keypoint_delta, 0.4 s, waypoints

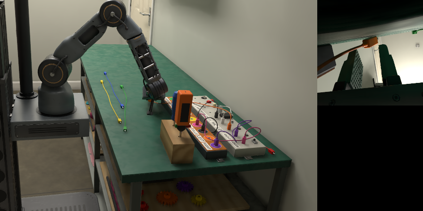R 11 542 1515, -9 50 86, -99 -1 -10, 28. Base. Camera 576, 3 36 93, 100 -8 0

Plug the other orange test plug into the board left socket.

R500513508500500501500500501 B500500500
